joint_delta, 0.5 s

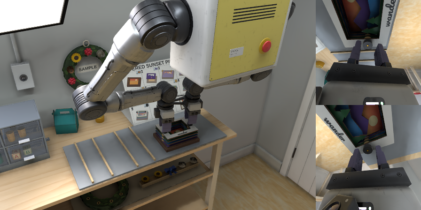R joints 26 30 -84 116 29 -88 9, 242 -77 109, 0 0 -100, 96 -27 0, 37. L joints 33 28 -92 114 32 -86 -17, 246 58 109, 0 0 -100, -96 27 0, 37. Torso joints 725. Base. Camera -609 592 814, 74 -43 -51, -50 -87 1

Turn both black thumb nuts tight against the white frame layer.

R521595539644554443505500 L533596533644551444504500 B500500500
